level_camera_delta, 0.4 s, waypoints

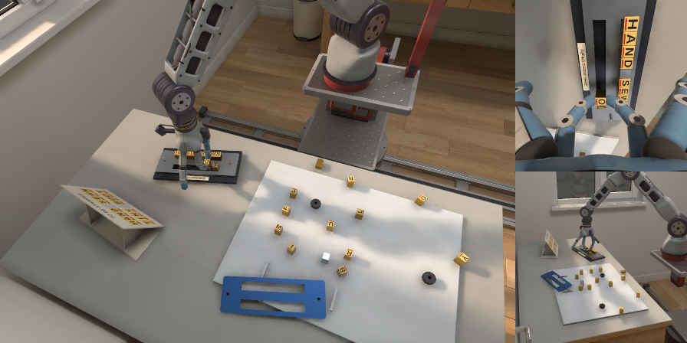R -228 698 542, 0 100 0, 12 0 99, 126, tips 18 -98 131, 18 104 128, -18 14 149, -18 -16 150. Camera 758, -7 82 57, 100 8 0

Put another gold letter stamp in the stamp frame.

R502505501495500498500i500500501m500489496r500511497
